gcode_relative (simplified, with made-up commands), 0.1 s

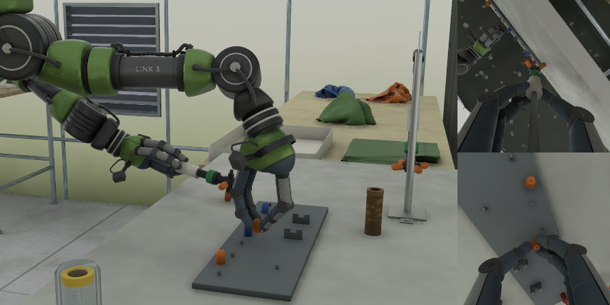R 565 -321 53, -9 8 -99, -77 63 12, 4, tips 0 -11 145, 12 11 147, -12 11 146. L 435 17 61, 83 -54 -13, 29 62 -73, 10, tips 0 17 145, 12 -14 145, -12 -6 145. Base. Camera 454 -1258 380, 6 97 -22, 100 -6 1

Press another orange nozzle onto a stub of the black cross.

T1 G91 G1 X-0.8 Y20.2 Z5.5 A0.6 B0.4 C2.6 S0.0
T2 G91 G1 X0.0 Y0.0 Z0.0 A0.0 B0.0 C0.0 S0.4
